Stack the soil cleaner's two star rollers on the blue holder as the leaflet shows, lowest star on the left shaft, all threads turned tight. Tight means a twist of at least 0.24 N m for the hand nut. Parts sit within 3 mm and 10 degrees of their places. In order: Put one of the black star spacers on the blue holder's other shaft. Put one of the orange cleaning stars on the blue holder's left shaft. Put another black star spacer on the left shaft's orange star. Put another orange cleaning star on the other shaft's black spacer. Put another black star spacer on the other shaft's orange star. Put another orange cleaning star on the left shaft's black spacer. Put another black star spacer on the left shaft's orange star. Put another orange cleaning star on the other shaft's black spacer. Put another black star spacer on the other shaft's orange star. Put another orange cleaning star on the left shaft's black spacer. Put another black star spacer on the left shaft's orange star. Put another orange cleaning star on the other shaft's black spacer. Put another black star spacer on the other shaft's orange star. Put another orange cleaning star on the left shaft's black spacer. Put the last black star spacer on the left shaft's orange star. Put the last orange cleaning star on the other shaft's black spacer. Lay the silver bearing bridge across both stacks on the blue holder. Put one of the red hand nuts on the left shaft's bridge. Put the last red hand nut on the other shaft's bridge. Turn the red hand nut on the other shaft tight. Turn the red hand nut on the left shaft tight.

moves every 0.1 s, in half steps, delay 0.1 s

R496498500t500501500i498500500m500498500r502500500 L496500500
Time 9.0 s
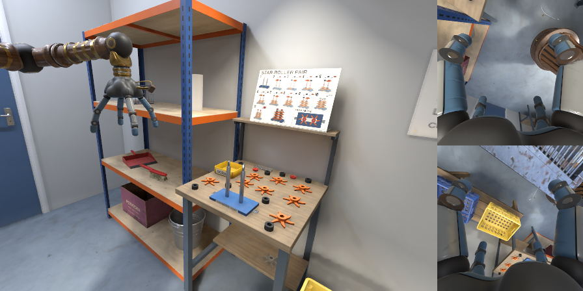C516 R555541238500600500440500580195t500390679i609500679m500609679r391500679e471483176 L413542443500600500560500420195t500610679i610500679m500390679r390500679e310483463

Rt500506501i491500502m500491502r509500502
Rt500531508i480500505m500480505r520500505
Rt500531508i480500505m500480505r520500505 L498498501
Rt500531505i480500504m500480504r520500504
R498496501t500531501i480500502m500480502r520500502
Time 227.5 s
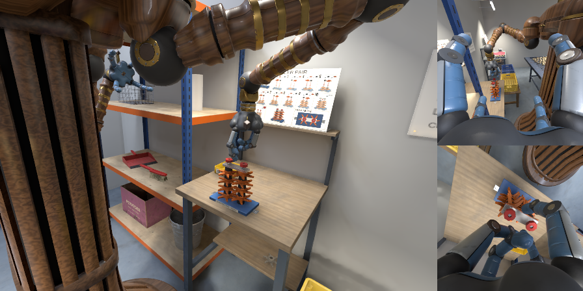C516 R528568447500600500440500580004t500523647i547500679m500547678r527501609e573455363 L398490503573496431447432449195t500610679i610500679m500390679r390500679e331580498

R498502496502442499500t500447531r444499568
R499502498502418499500e502506499
R499502498500410500500r464500522
R499502498500408500500t500493502i499500500r486500506e500500504
R499502498500408500500t500498499
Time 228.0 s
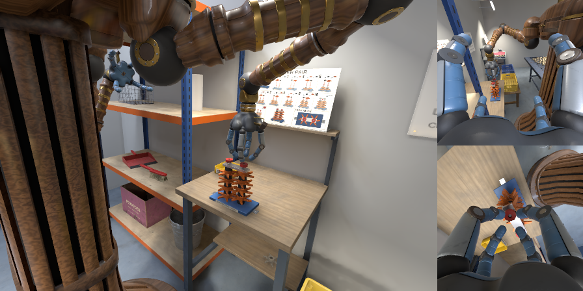C516 R528569447500600500402500520042t500470679i532500679m500532678r470500678e573457362 L398490503573496431447432449195t500610679i610500679m500390679r390500679e331580498

R499502498500408500500t500498500e502504504
R499504498500408500500
R500504496500408500500e500500504
R500502496500408500500
R499500498500408500500
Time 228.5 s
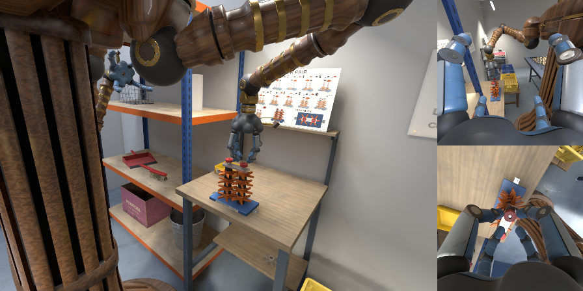C516 R528570446500600500423500436044t500468679i532500679m500532678r469500679e573457363 L398490503573496431447432449195t500610679i610500679m500390679r390500679e331580498

R499502498500408500500e502502504
R499504498500408500500
R499508498502418499500e502502504
R499518498502434499500e504510507
R499526498500458500500e507520510
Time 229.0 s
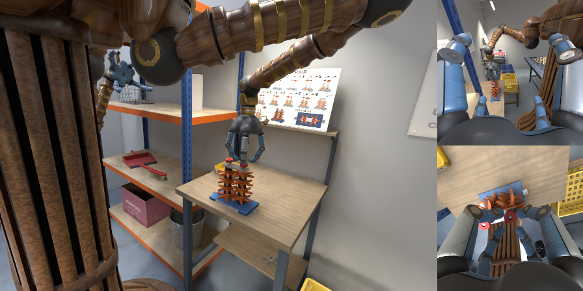C516 R528573447500600500492500400044t500468679i532500679m500532678r469500679e574458364 L398490503572496431447433449195t500610679i610500679m500390679r390500679e331580498

R499532498500482500500e508526512
R500526500e505520511
R499512498
hold
R498498496
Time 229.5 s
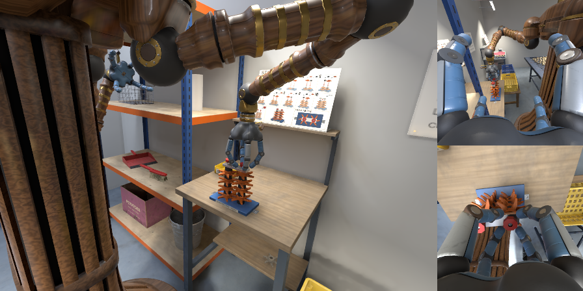C516 R529578447500600500500500400044t500468679i532500679m500532678r469500679e575462366 L398490503573496431447432449195t500610679i610500679m500390679r390500679e330580498

hold
hold
Rt500503500i497500500m500498500r502500500
Rt500508500i491500500m500492500r508500500
R499498498500502500500t500503500i498500499m500498500r502500500
R499498498500504500500t500505498i492500497m500493497r507500497
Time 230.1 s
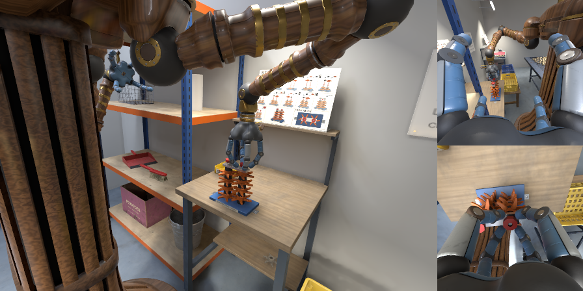C516 R529578447500600500500500400035t500473679i527500679m500528679r473500679e575462365 L398490503572496431447432449195t500610679i610500679m500390679r390500679e331580498

R499500498500508500500t500502500i497500500m500498500r502500500
R499500498500516500500t500504501m500497501r503500501
R499498498500546500500t500503501i503500501r497500501
R499500498500578500500t500499500m500496500e503510496
R498500496500592500500t500505497i491500496m500492496r508500496
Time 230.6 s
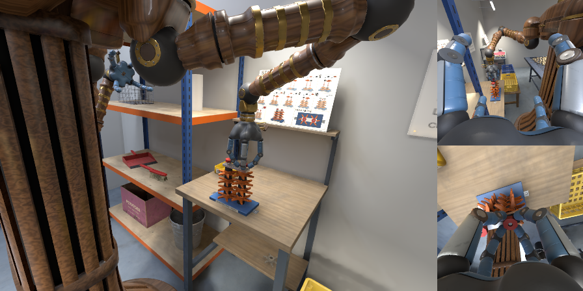C516 R529578447500600499465500406030t500476679i526500679m500525679r474500679e575464365 L398490503573496431447432449195t500610679i610500679m500390679r390500679e330580498

R498500496500594500500t500511494i482500492m499484491r518500492
R499500498500596500500t500516491i477500488m499479487r522500489e504514498
R497498499500596500500i479500489m499481489
R497498499499594498500m499481489
R497498499500594500500e501514497
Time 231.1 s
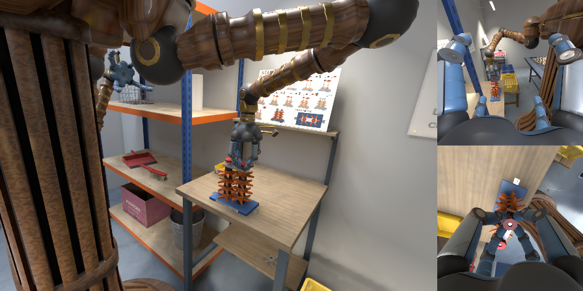C516 R529578447500600500407500463026t500477678i523500678m500523678r477500677e576467363 L398490503572496431447432449195t500610679i610500679m500390679r390500679e331580497

R497498499500594500500
R499496498500594500500
R499498498500594500500e502516499
R499498498499594498500
R499496498499594498500
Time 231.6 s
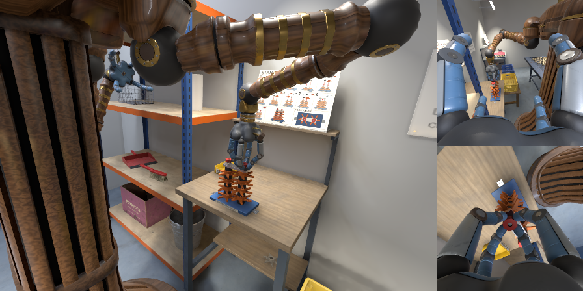C516 R529579447500600500413500550026t500477678i523500678m500523678r477500678e576471361 L398490503572496431447432449195t500610679i610500679m500390679r390500679e330580498

R499496498500596500500e502516495
R499498498500596500500
R499496498500594500500i480498489e501514497
R499496498500594500500
R499496498500594500500
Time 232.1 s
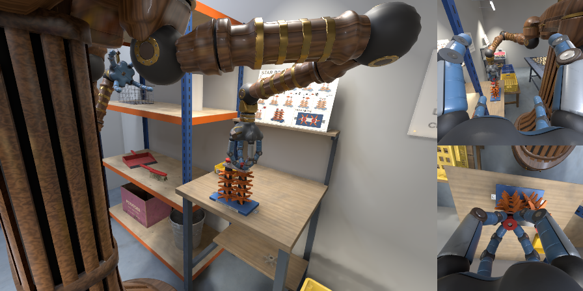C516 R529579447500600499486501599026t500477678i523500678m500523678r477500678e577476360 L398490503573496431447432449195t500610679i610500679m500390679r390500679e331580497

R499496498500594500500e500520496
R499496498500594500500
R499496498500594500500e500520496
R499496498500594500500
R499496498499594498500e502516499
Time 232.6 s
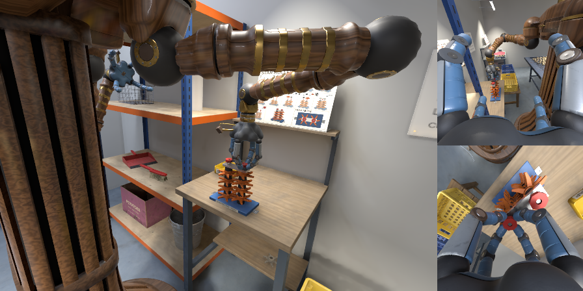C516 R529579447500600500576501565026t500477678i523500678m500523678r477500678e577483358 L398490503572496431447432449195t500610679i610500679m500390679r390500679e331580498

R499496498499596498500
R499496498500596500500e500522496
R499496498502594499500
R499496498502594499500e499520494
R499496498500594500500
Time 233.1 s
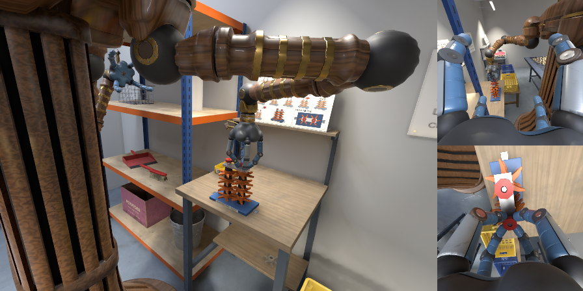C516 R529579447500600500598500479026t500477678i523500678m500523678r477500678e577489356 L398490503572496431447432449195t500610679i610500679m500390679r390500679e331580497

R497496499500576500500
R497496499500538500500
Ri481497490m498481489
hold
hold
hold
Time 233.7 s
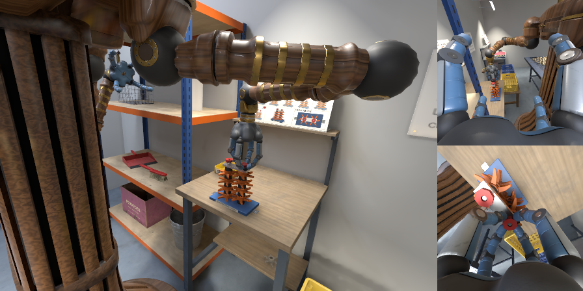C516 R529579447500600500585500447026t500477678i523500678m500523678r477500678e577493356 L398490503572496431447432449195t500610679i610500679m500390679r390500679e331580498

Rt500512494i484498492m499484492r516500492
Rt500504498i494499497m499494497r506500497
Rt500499500i501500500m500501500r499500500
R499496498500498500500t500499500i501500500r499500500
R499496498500492500500t500498500i501500500m500501500r499500500
R499498498500484500500t500498499i502500499m500502499r498500499e501488506
R499498498500454500500t500496499i504500499m500504499r496500499
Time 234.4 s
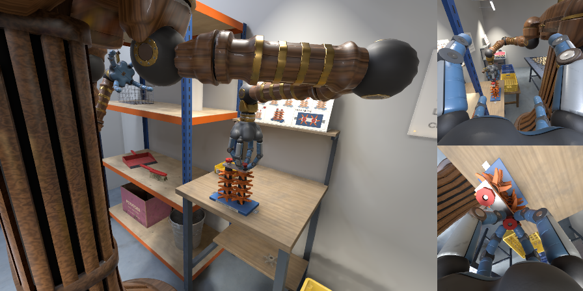C516 R528578447500600500588500453032t500474678i525500678m500526678r474500678e577491356 L398490503573496431447433449195t500610679i610500679m500390679r390500679e331580498

R499500498500422500500t500497500r497500500
R496500497500408500500t500497501i503500501m500503501e503476505
R498498496500404500500i502500501r498500501
R499498498500404500500i502500501m500501501e502474508
R499500498501406502500t500499500m500501500
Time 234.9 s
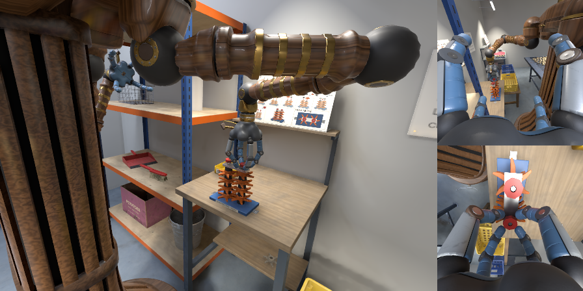C516 R528578447500600499596500526040t500470679i529500678m500530679r471500678e577486357 L398490503572496431447432449195t500610679i610500679m500390679r390500679e331580498

R501500497500406500500
R499500498500406500500e500480509
R497498499500406500500
R499496498500406500500e499480507
R499496498501406502500
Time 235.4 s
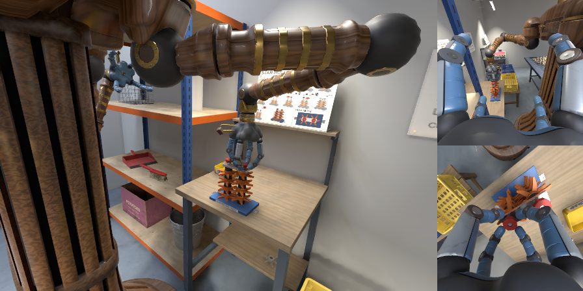C516 R528578447500600500530500595041t500469679i530500679m500531679r470500678e577479359 L398490503573496431447432449195t500610679i610500679m500390679r390500679e330580498

R499500498500408500500e500480509
R501500497500408500500
R499498498500406500500e500476509
R499498498500406500500
R499498498500406500500
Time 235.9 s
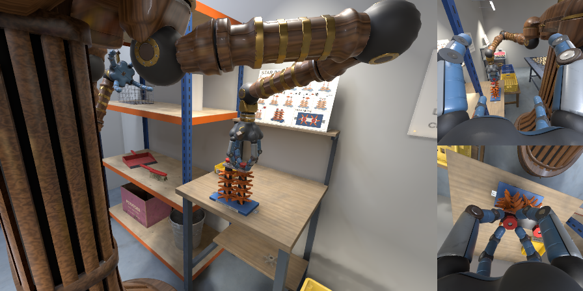C516 R529578447500600500451500587041t500469679i530500679m500531679r470500678e577475360 L398490503572496431447432449195t500610679i610500679m500390679r390500679e331580498

R498500496500406500500e497484508
R498498496500406500500
R497498499500406500500e499484507
R500498500500406500500
R501500497500406500500e499484507
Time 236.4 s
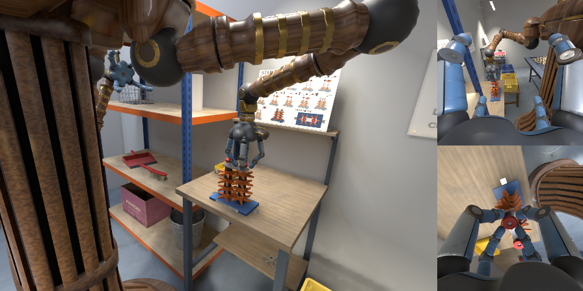C516 R528578447500600499400500506041t500469679i530500679m500531679r470500678e576469363 L398490503573496431447432449195t500610679i610500679m500390679r390500679e330580498

R499500498501406502500
R499498498501406502500e498486505
R498498496500406500500
R498498496502406499500e497484508
R497500499502406499500
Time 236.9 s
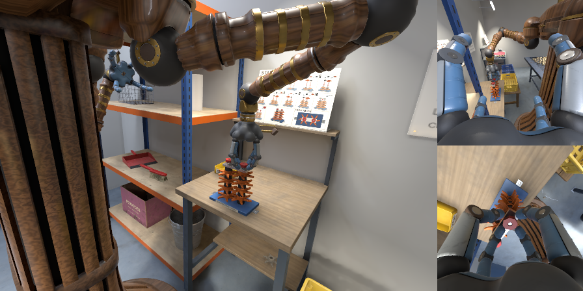C516 R528578447500600499427499431041t500469679i530500679m500531679r470500678e576466364 L398490503572496431447432449195t500610679i610500679m500390679r390500679e331580498

R499498498500406500500
R499498498500406500500e497488508
R499498498500406500500
R499500498501416502500e498488505
R501498497501450502500
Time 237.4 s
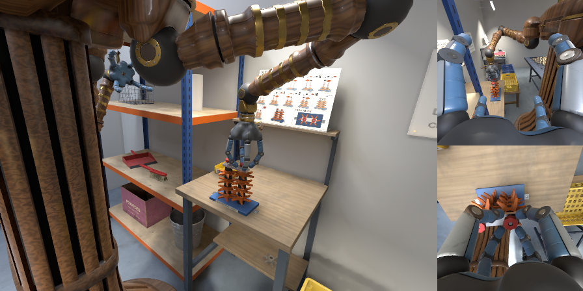C516 R528578447500600499509499400041t500469679i530500679m500531679r470500678e575462366 L398490503573496431447432449195t500610679i610500679m500390679r390500679e331580498

R501498497
hold
hold
Rt500503500i497500500m500497500r502500500
Rt500505500i496500500m500492500r504500500
Ri495500500m500496500
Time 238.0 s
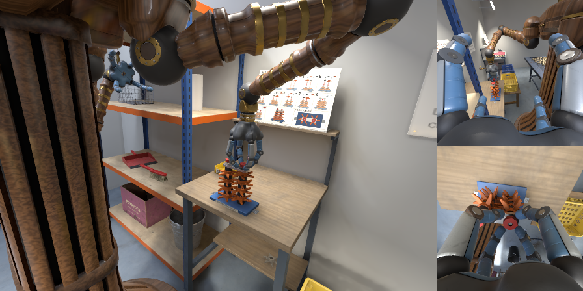C516 R528578447500600500523500403038t500471679i529500679m500529679r471500678e575461366 L398490503572496431447432449195t500610679i610500679m500390679r390500679e331580497

R498500496500504500500t500505500i495500500m500495500r504500500
R499500498500508500500t500505500i495500500m501500500r504500500
R499498498500516500500i500499500r504500500
R499498498500546500500t500502499i496500498m500495498r503500499
R498500496499578498500t500507496i488500494m499486494r510500495
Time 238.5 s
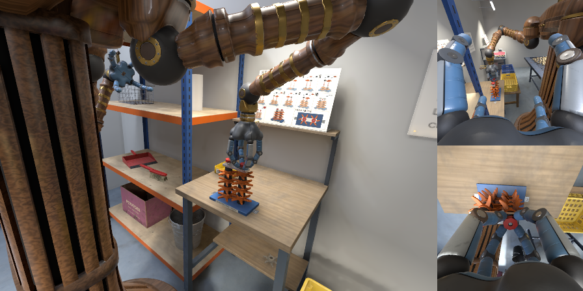C516 R528578447500600500504500400030t500476679i525500679m501526679r476500679e575462365 L398490503573496431447432449195t500610679i610500679m500390679r390500679e331580497

R499500498499592498500t500511494i482501491m499481491r515499492e503512501
R499498498500594500500t500513492i480501489m500481489r517500490
R499498498500596500500t500515492i478500488m500479488r519500489
R499498498500596500500i479500488e503512496
R499498498500594500500
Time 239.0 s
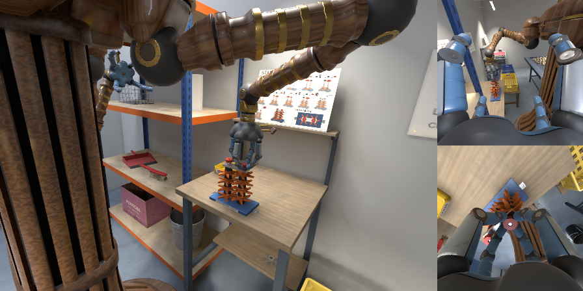C516 R529578447500600499424499435026t500477678i523500678m499523678r477499678e576466364 L398490503572496431447432449195t500610679i610500679m500390679r390500679e331580498

R497498499499594498500m501479489
R497496499499594498500e503512501
R497496499500594500500
R497498499500594500500e503514496
R499496498500594500500
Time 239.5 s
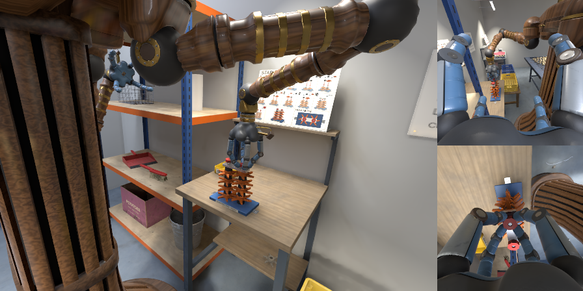C516 R529579447500600499401500511026t500477678i523500678m499523678r477499678e576469363 L398490503572496431447432449195t500610679i610500679m500390679r390500679e331580498

R499496498500594500500
R497496499499594498500e503516496
R497496499499594498500
R497496499500594500500e501514497
R499496498500594500500i480499489m502480489r519502490
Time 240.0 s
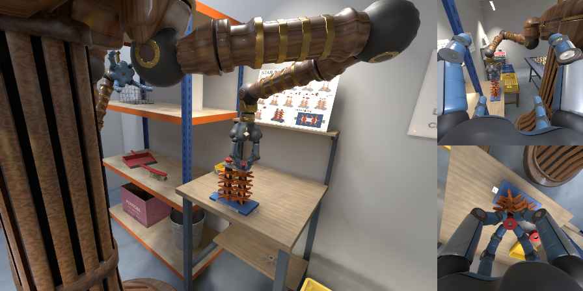C516 R529579447500600499447501585026t500477678i523500678m499523678r477499678e577474361 L398490503573496431447432449195t500610679i610500679m500390679r390500679e330580498

R499496498500594500500
R499496498500594500500e501516497
R497496499500596500500
R497496499500596500500
R497496499500594500500e501516497
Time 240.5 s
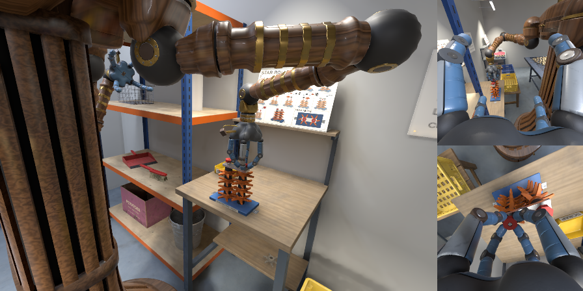C516 R529579447500600499535501594026t500477678i523500678m500523678r477500678e577479359 L398490503572496431447432449195t500610679i610500679m500390679r390500679e331580498

R497496499499594498500
R497496499499594498500
R499496498502594499500e499520494
R499496498502594499500 Le498500505
R499496498500594500500
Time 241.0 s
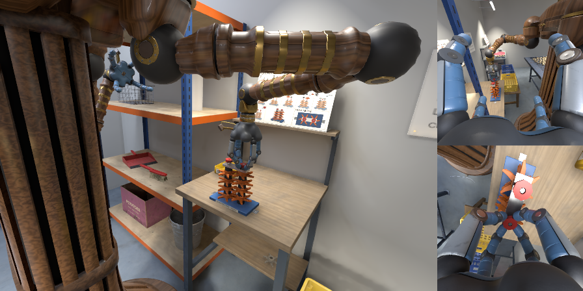C516 R529579447500600500598500521026t500477678i523500678m500523678r477500678e577486357 L398490503572496431447433449195t500610679i610500679m500390679r390500679e331580497

R497496499500594500500e500522496
R497496499500594500500
R499496498500586500500
R499496498500550500500e500506500
hold
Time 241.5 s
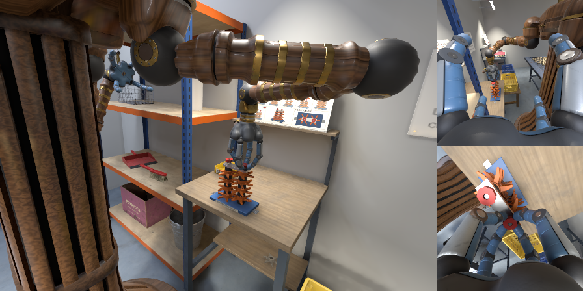C516 R528579447500600500586500449026t500477678i523500678m500523678r477500678e577492356 L398490503572496431447432449195t500610679i610500679m500390679r390500679e330580498

Rt500513493i483501491m501483491r516500491
R499496498500500500500t500511494i485501492m501485492r514500492
Rt500510494i486500493m501486493r513500493
Rt500507496i490500495m501490495r509500495
Rt500502499i497500499m500497499r503500499
Rt500499500i501500500m500501500r500501500
R497496499500498500500i501500500m500501500r499500500
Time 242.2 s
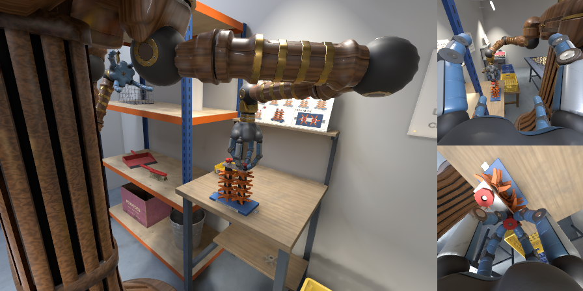C516 R529579447500600499585500447028t500476679i524500679m499524679r476499678e577491356 L398490503572496431447432449195t500610679i610500679m500390679r390500679e331580498

R499496498500496500500t500499499i501500499m500502499r499500499
R499498498500494500500t500498499i502500499m500502499r498500499
R499500498500482500500t500495500i505500500m500504500r495500500
R499500498500450500500t500495501m500504501r495500501
R499498498502420499500e501480506
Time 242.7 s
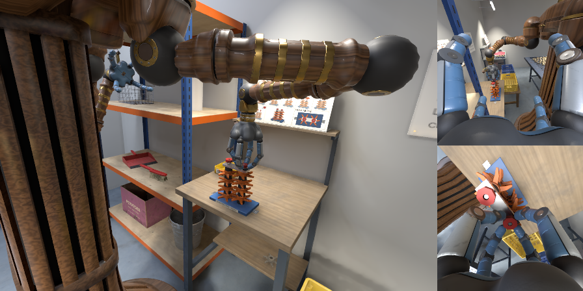C516 R529578447500600499591500459037t500471678i528500678m500528678r472500678e577490356 L398490503572496431447432449195t500610679i610500679m500390679r390500679e331580498

R497498499500406500500
R498498496500404500500i501500500m500501500e501478506
R499498498501406502500
R499498498501406502500e500478504
R499500498500406500500
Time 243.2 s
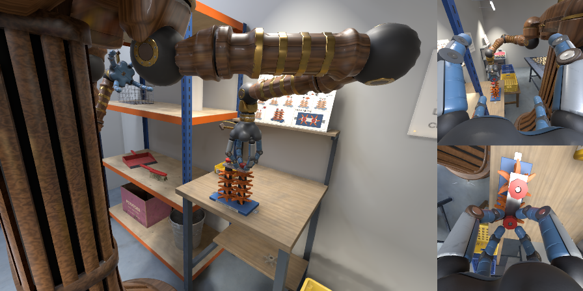C516 R528578447500600500589500545041t500469679i531500679m500530679r470499679e577484358 L398490503572496431447432449195t500610679i610500679m500390679r390500679e331580498

R499500498500406500500e501478511
R499498498500406500500
R499498498500406500500
R499500498500406500500e500478509
R499498498500406500500
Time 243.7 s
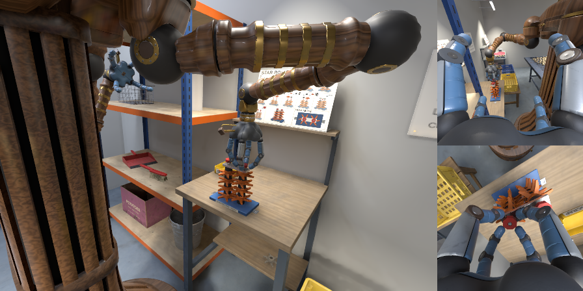C516 R528578447500600499528501596041t500469679i531500679m500530679r470499679e577479359 L398490503572495431447432449195t500610679i610500679m500390679r390500679e331580497

R499498498500406500500
R499498498500406500500e499482507
R499498498500406500500
R499498498501406502500e497482508
R499500498501406502500
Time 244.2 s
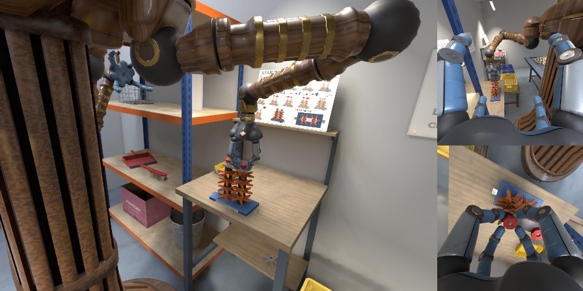C516 R529578447500600499442501581041t500469679i531500679m500530679r470499679e577474361 L398490503573496431447432449195t500610679i610500679m500390679r390500679e331580498

R499500498500406500500e499484512
R498498496500408500500
R498498496500408500500e497484508
R499498498502406499500
R499498498502406499500e497484508
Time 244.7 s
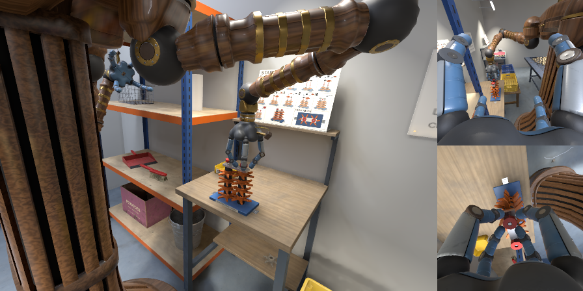C516 R528578446500600499400500495041t500469679i531500679m500530679r470499679e576468363 L398490503573496431447432449195t500610679i610500679m500390679r390500679e330580498

R499498498500406500500
R499500498500406500500
R499500498500406500500e499486507
R499498498500406500500
R499498498500406500500
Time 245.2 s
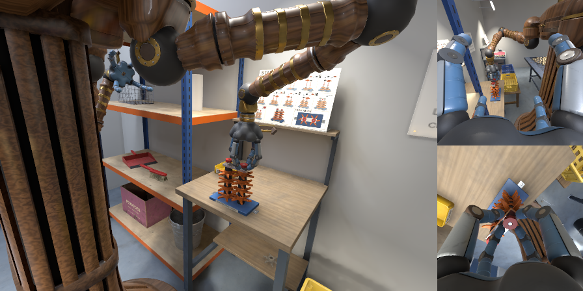C516 R528578447500600499443500418041t500469679i531500679m500530679r470499679e575464365 L398490503572496431447432449195t500610679i610500679m500390679r390500679e331580498

R499498498501406502500e496488506
R499498498501406502500
R499498498500418500500
R500500496500454500500e498492505
hold
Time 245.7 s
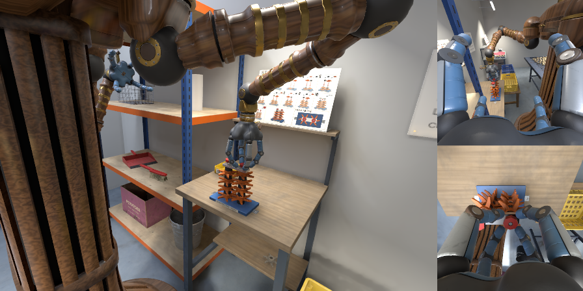C516 R528578447500600499517499401041t500469679i531500679m500530679r470499679e575462366 L398490503572496431447432449195t500610679i610500679m500390679r390500679e331580498

R499498498
hold
Rt500504500i496500500m500496500r504501500
Rt500505500i495500500m500495500r505501500
Rt500505500i495500500m500495500r505500500
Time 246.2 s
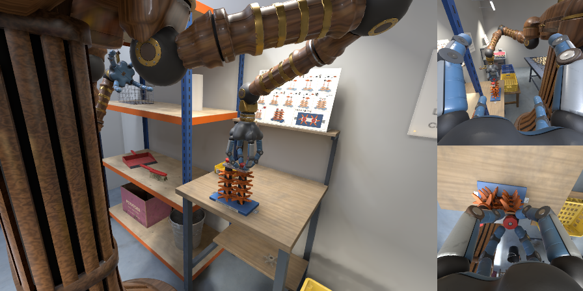C516 R528578447500600499522499403037t500472679i529500679m500529679r471500679e575461366 L398490503572496431447432449195t500610679i610500679m500390679r390500679e331580498

Rt500505500i495500500m500495500r505500500
R499500498500504500500t500505500i495500500m500495500r505500500
R499500498500508500500t500503498i495500497m500494497r505500497
R499500498500522500500t500508495i487500493m500486492r513500493
R499500498500554500500t500513491i480500488m500479487r520500488
